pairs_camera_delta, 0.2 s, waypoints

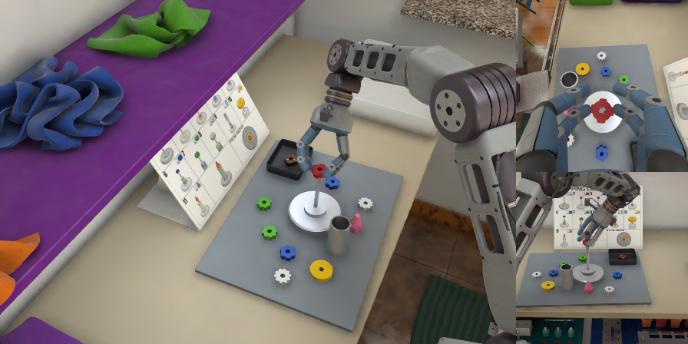R 138 -9 1126, -25 95 17, -91 -30 30, 32, tips 18 -24 146, 18 24 146, -18 24 147, -18 -25 147. Base. Camera 1821, -1 -71 -71

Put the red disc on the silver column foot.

position x=+1 y=+17 z=+16 grip=-1 thumb thumb_x=+0 thumb_y=+0 thumb_z=+0 index index_x=+0 index_y=+0 index_z=+0 middle middle_x=+0 middle_y=-10 middle_z=-3 ring ring_x=+0 ring_y=+10 ring_z=-3 | base forward=+0 left=+0 turn_left=+0.0
